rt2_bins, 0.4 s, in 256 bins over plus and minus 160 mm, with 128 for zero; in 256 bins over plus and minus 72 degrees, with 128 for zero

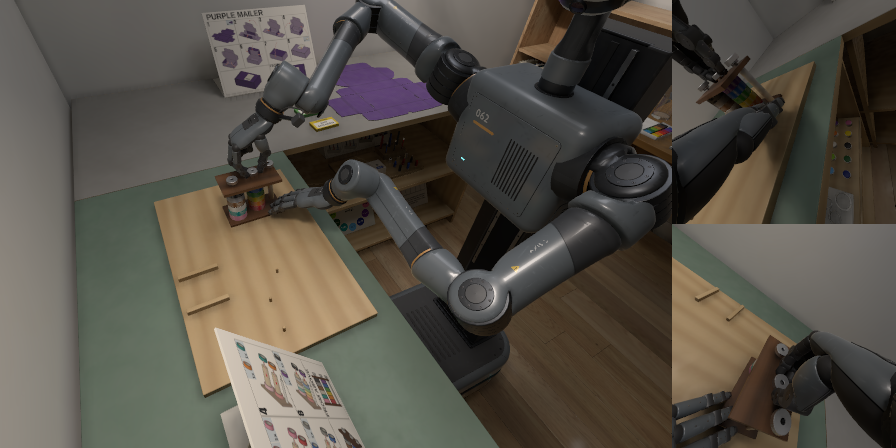R 563 -312 139, -1 0 -100, 100 -6 -1, 17, tips 16 28 123, 25 62 125, 6 61 124, -13 40 60. L 446 -220 6, 4 -4 -100, -69 72 -6, 28, tips 58 -103 74, 33 -143 96, 6 -152 102, -22 -144 97. Base. Camera 707 388 660, -34 -62 -71, -90 44 5

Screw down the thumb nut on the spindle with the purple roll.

0 128 128 128 127 128 48 249 128 128 128 128 128 128 128 128 128 128 129 127 128 128 128 128 128 128 221 128 128 128 128 128 128 128 128 128 128 128 128 128 128 128
